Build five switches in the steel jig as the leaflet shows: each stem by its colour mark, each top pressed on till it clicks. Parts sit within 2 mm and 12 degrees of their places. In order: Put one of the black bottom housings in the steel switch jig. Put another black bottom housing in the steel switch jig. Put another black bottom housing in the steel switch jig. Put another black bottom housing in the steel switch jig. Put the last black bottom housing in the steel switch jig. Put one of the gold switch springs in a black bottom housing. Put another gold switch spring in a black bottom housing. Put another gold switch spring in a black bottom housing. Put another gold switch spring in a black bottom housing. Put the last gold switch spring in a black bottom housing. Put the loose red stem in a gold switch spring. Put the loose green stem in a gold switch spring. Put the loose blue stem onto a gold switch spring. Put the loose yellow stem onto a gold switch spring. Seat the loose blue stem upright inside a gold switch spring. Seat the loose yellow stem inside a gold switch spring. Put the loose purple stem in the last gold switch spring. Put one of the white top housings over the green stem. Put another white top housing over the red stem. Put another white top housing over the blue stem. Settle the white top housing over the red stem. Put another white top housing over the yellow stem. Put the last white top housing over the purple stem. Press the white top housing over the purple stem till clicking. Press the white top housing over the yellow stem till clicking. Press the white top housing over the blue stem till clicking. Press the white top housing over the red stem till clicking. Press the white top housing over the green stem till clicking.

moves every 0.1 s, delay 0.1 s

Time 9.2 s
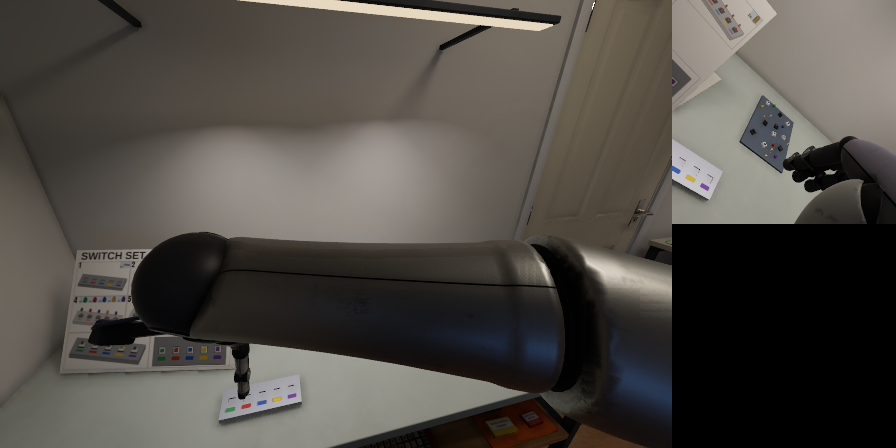C522 R478567306500600500506500600081t513490603i518589604m503590605r489590602e551522261

hold
B501499503
B502496510
R500500500 B504491521
B506487532
B508483542
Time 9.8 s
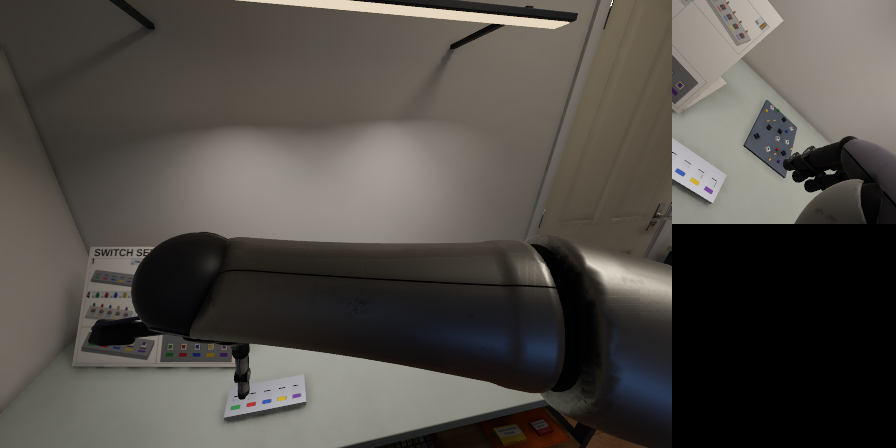C521 R479567306500600500506500600081t513490603i518589604m503590605r489590602e551522261

B510480550
B511477558
B513475565
B514472570
B515471574
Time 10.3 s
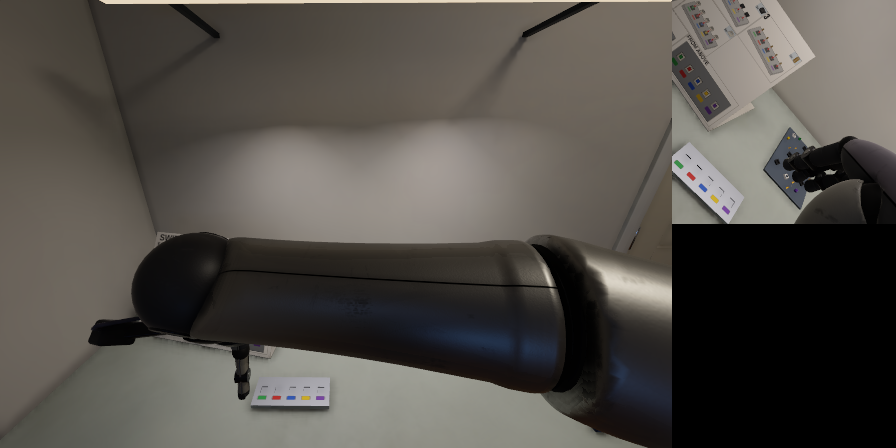C521 R479567306500600500506500600081t513490603i518589604m503590605r489590602e551522260

B516470577
B517469579
B517469579
B516470577
B515472574
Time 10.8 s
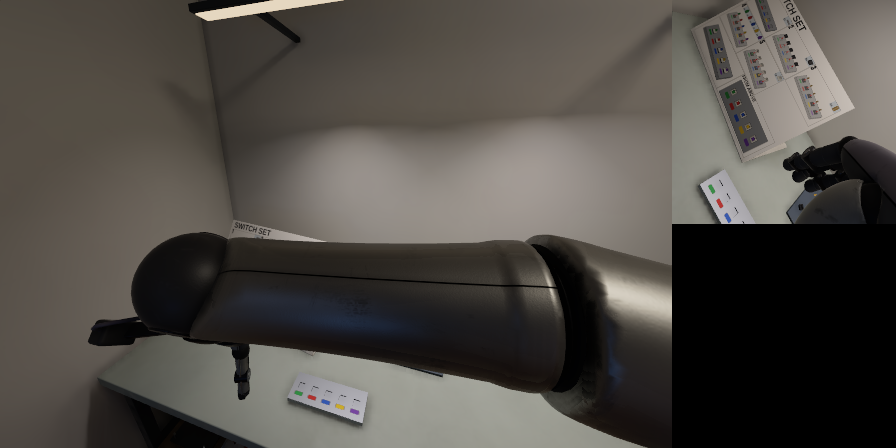C522 R478567306500600500506500600081t513490603i518589604m503590605r489590602e550522259

B514473569
B513475563
B511478556
B509481548
B507484539
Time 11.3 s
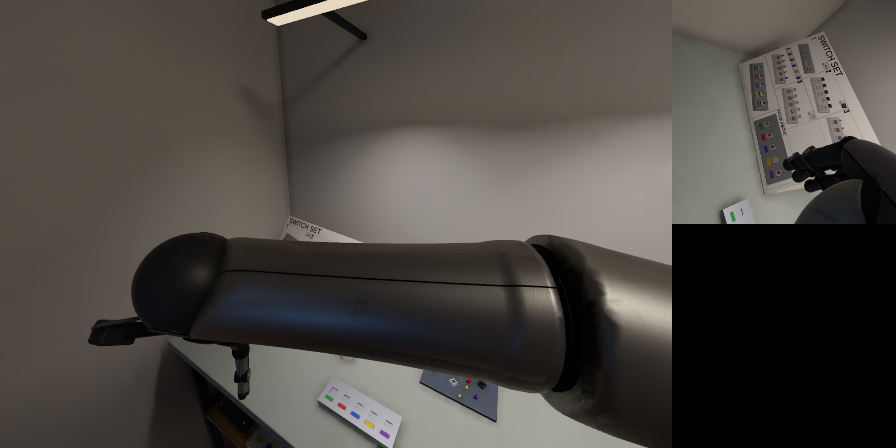C522 R478567306500600500506500600081t513490603i518589604m503590605r489590602e550522260

B506488530
B504493520
hold
hold
hold
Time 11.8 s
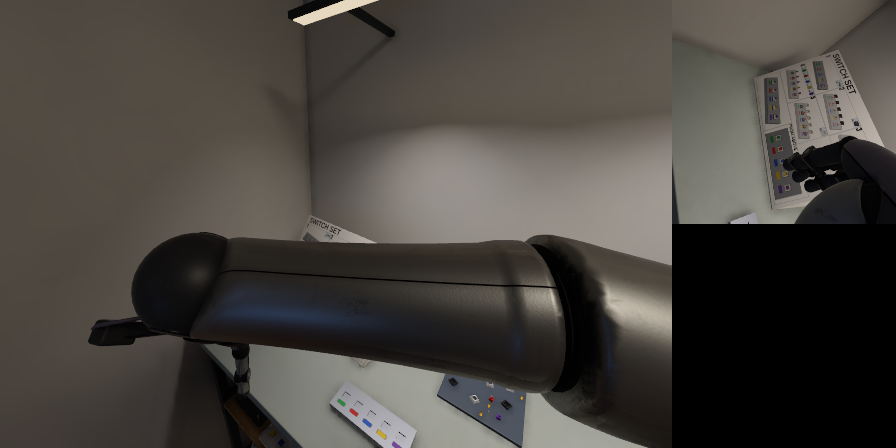C522 R478567306500600500506500600081t513490603i518589604m503590605r489590602e550522261

hold
hold
hold
hold
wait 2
Ri499500500m500489500r500496501
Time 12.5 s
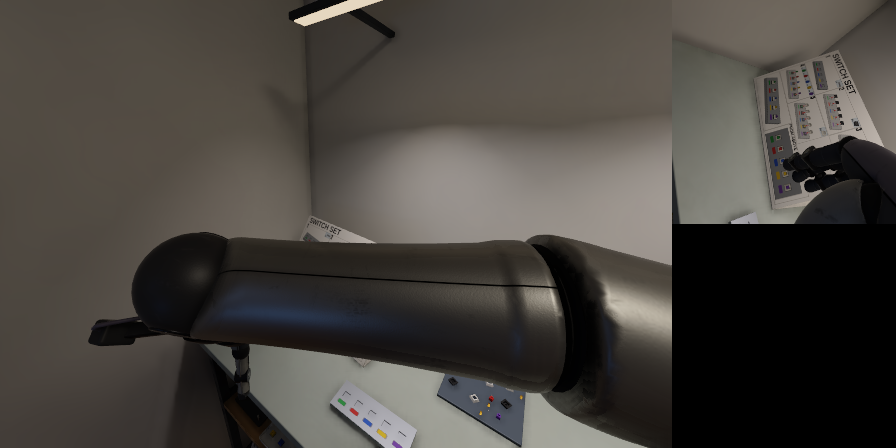C522 R479567306500600500506500600081t513490603i518589604m503590605r489590602e551522261

Ri497500500m500467492r500476499
Ri496500500m501452473r501449481
Ri496500500m502460461r502450459
Rm502479466r503471459
Rr502492471
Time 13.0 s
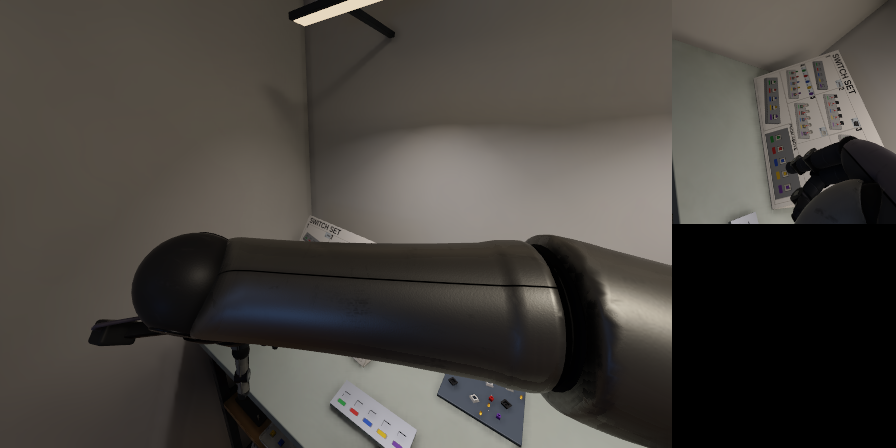C522 R479567306500600500506500600064t513490603i514589604m504542581r490541585e551522261

Rm500499493
Rr500500495
R501501500t500506501i500494501
R505503502500501500500t500510499i500488494
R512507505500503501500t500512495i500488491
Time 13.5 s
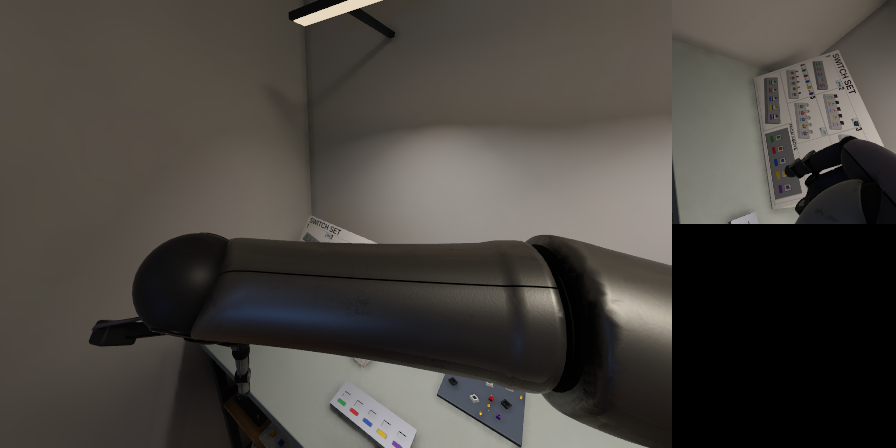C522 R479567306500600500506500600055t513493604i513584606m505537562r492534556e551522261

R523512510501506501500t500513488i500491488
R534518515501509501500t500511488i500492490
R543523519501510502500t501511491i501490494e530508502
R549526521501511502500t500504499i500499499e534511503
R552528523501512502500t501512498i502489495m500500498r500500498e535512502
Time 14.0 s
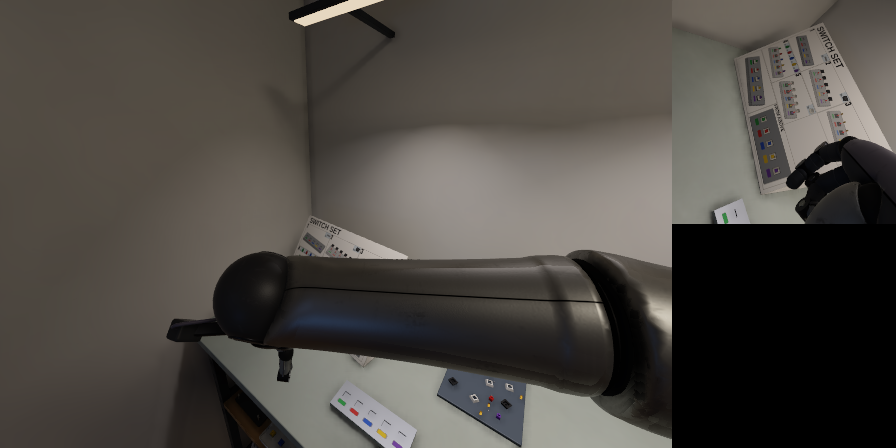C522 R491574312498600501517499599027t513511591i513565592m505536562r491534556e558524262

R553529523501512502500t500504499i500498499m501500500r500500499e533513501
R552529523501512502500t501514495i502485495m500500499r500500499e531514500
R552529522501512502500t499497500i499502502m500500501r500500501e530515500
R552529523501512502500t500502499i501496500e529516500
R552528523501512501500t500494501i499507502e527517500
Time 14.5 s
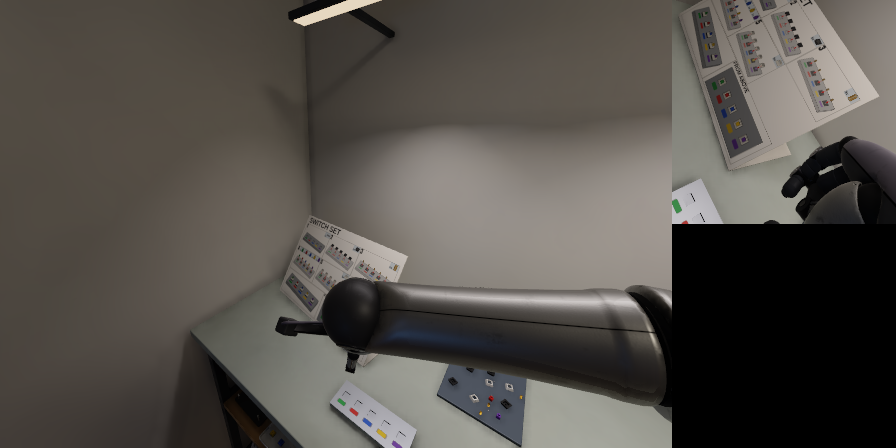C522 R514586323495600503534499594014t514520590i514557590m505536562r492534555e573530262

R552528523501512501500
R552528522501512501500
R552528522501512502500
R552529522501512502500e522520501
R552529523501512502500e521521502
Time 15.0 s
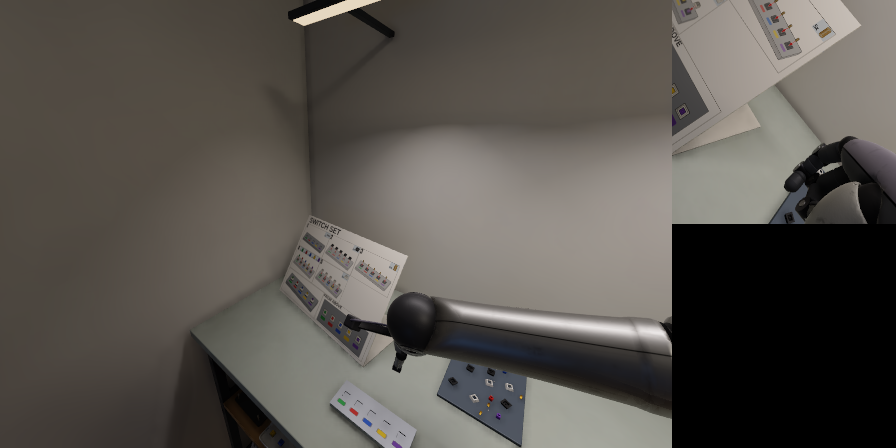C522 R537599333493600505550499586021t514516590i514563591m505537562r491534555e584537262

R552529523501512501500e518521502
R552529523501512501500e516520502
R552528522502511501500
R552528522502511502500
R551528522501510501500
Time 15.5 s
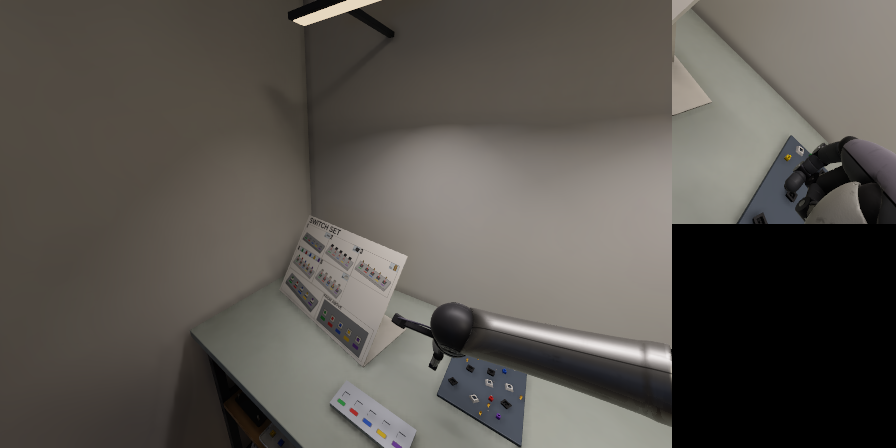C522 R560612344491599508565500576021t514516590i514563591m505537562r491534555e592546263

R551529522501508501500
R549528522501506500500
R544527519e507521507
R536524516
R525519510
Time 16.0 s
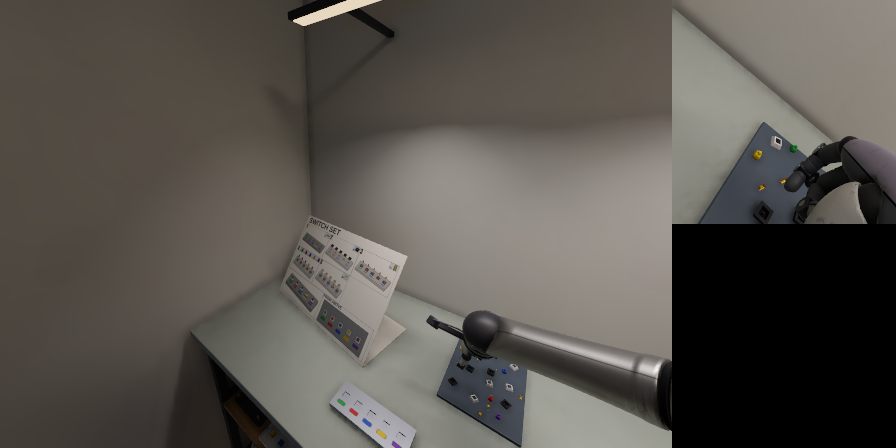C522 R581625353490599510572500569021t514516590i514563591m505537562r491534555e595554266

R514513506
hold
hold
hold
hold
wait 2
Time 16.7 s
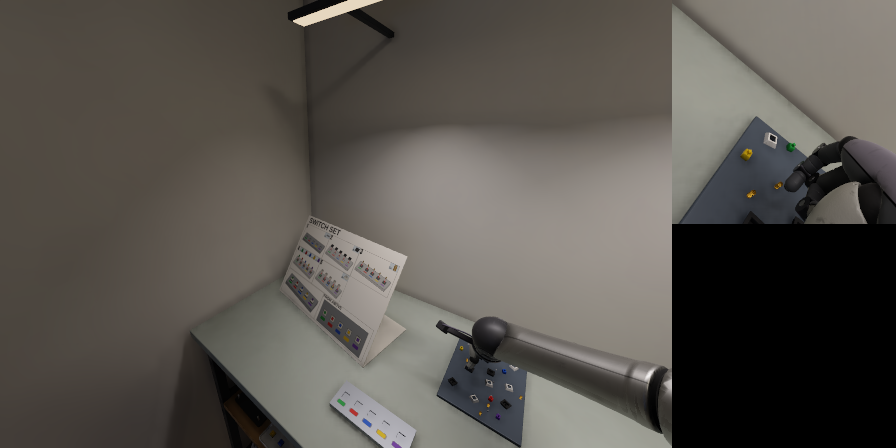C522 R586629356491599510572500569021t514516590i514563591m505537562r491534555e595558267

R497498499
hold
R498498499
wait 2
R499506499500499500500t500502500i500498500
R500513498t500505500i500495500
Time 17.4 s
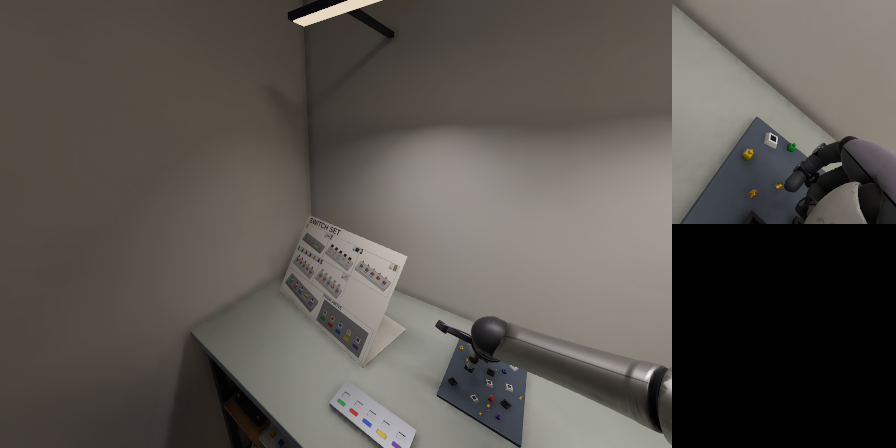C522 R586629356491599510572500569021t514516590i514563591m505537562r491534555e595558267

R500517498500499500500
R500517499500499500500i500495500
R499512499i500495500
R499507500t500502500i500495500
Rt501502500i501495500
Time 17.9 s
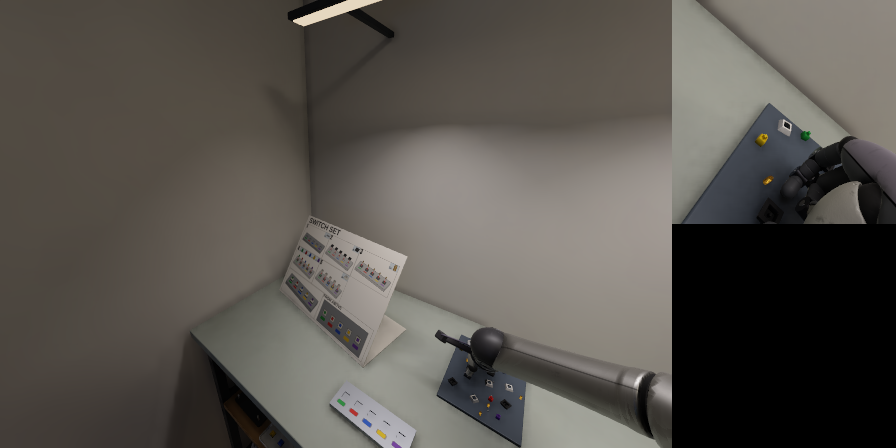C522 R586636355490599510571500570012t514521590i514556591m505537562r491534555e595560269

Rt501503500i501495500
R499499499t501503500i501495500
Rt500503500i500495500
Rt500503500i500495500
Rt499500500i500499500
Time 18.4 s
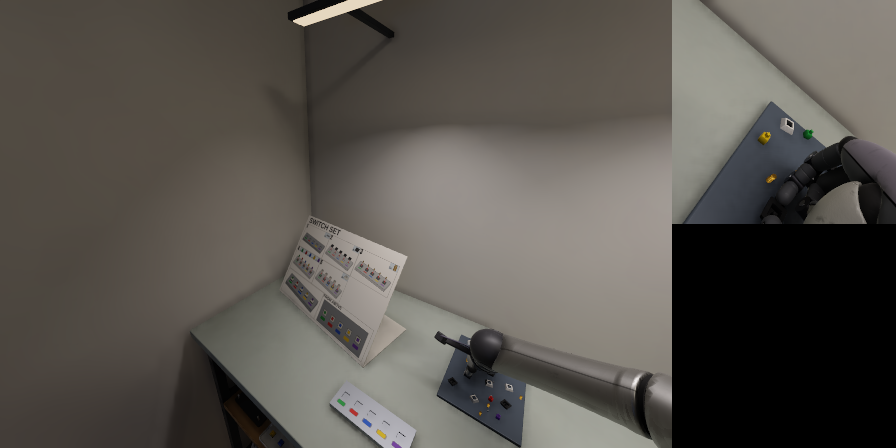C522 R586636356490599510571500570005t515525591i515549592m505536562r491534555e595561269

Rt500501499i500499499m500500499r500500499
Rm500500498r500500498
Rt500503499i500497499m500500497
Rt500502499r500500498
R499494500m500500498r500500498
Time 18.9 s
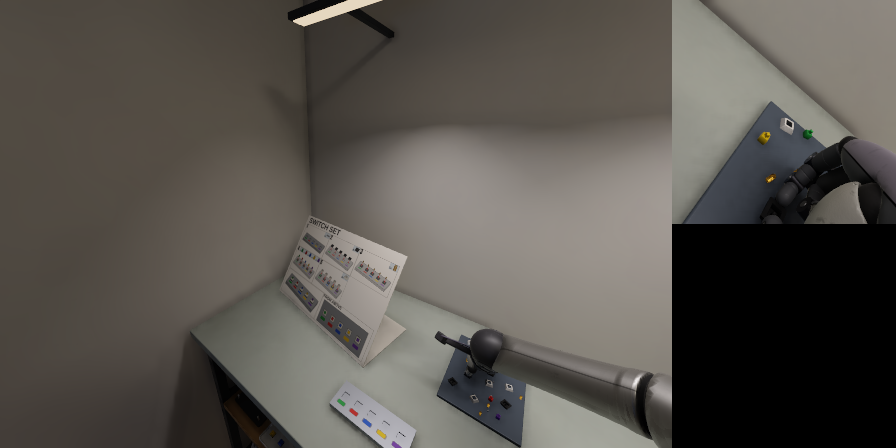C522 R586636355490599510571500570005t514525591i515548592m505537560r491534554e595560269

R498488499
R491481498
R482478496
R466480493500499500500e495489499
R451485489e491489503
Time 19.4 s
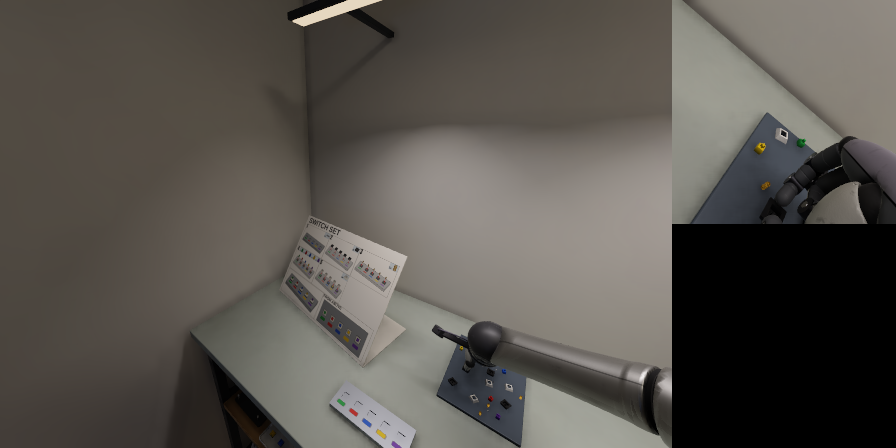C522 R583630355490599510571500570005t514525591i515548592m505537559r492534552e595558268

R441491487500498500500e486489508
R436495486500497500500e481488513
R435497486500497500500e477488516
R434498486500497500500e474489518
R434500486500497500500e471491519
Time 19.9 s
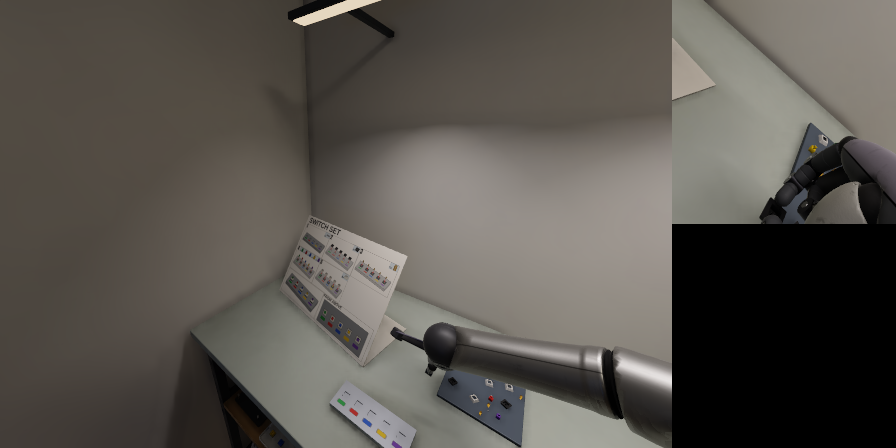C522 R557627349490599510569500573005t514525591i515548592m505537559r492534552e589553271

R434500486500497500500e467492520
R434500486500497500500e465494520
R434500486499497500500e463495519
R435501486e460497519
R437502486500497500500e459499518
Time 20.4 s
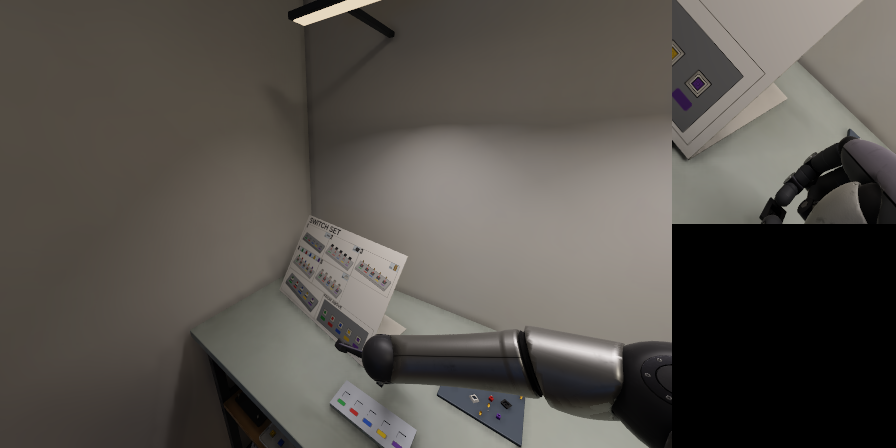C522 R529627343490599509565500576005t514525591i515548592m505537559r492534552e574549280

R446506488
R457510490
R473512494
R487512497
R496508499
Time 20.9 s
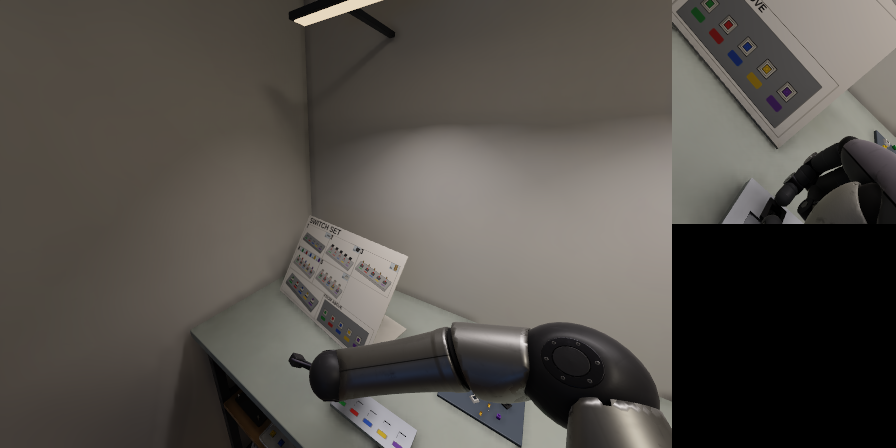C522 R510631339490599509564500577005t514525591i515548592m505537559r492534552e559550286

hold
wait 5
R500500499
hold
hold
R500503499500497500500
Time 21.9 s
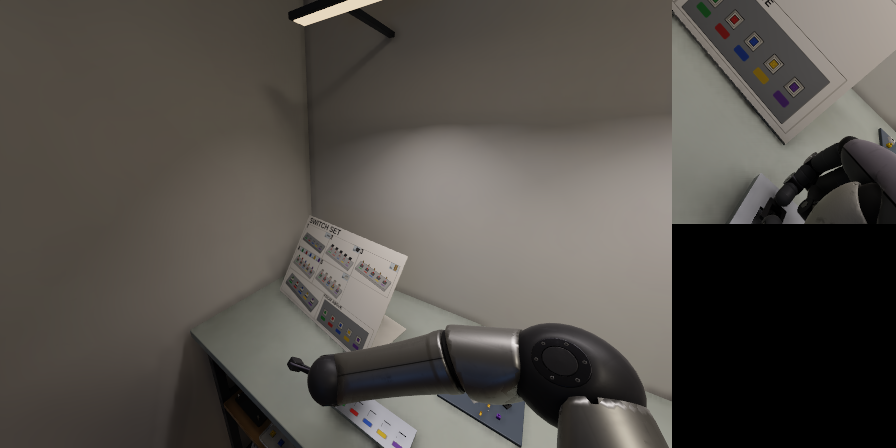C522 R510633338489599509564500577005t514525591i515548592m505537559r492534552e558551287

R500506498500494500500
R500506498500494500500
R500505499
R500503500
R500502500
